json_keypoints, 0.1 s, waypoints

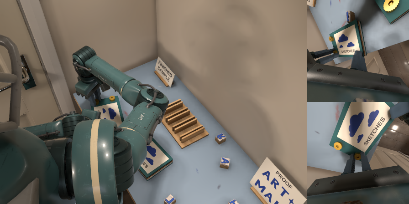R 538 -126 35, 0 0 -100, -82 58 0, 18. L 410 -139 38, 55 -16 -82, -76 29 -58, 0. Base. Camera -301 -312 978, 65 -2 -76, -7 -100 -4
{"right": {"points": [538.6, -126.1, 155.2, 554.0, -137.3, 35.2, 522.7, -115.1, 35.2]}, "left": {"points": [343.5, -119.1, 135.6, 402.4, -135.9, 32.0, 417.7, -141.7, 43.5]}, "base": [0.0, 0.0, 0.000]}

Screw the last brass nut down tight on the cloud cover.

{"right": {"points": [539.1, -126.3, 153.3, 549.9, -134.6, 33.2, 525.9, -117.6, 33.4]}, "left": {"points": [344.4, -118.8, 132.6, 402.6, -135.2, 28.5, 417.9, -141.1, 39.9]}, "base": [-0.1, 0.0, 0.000]}
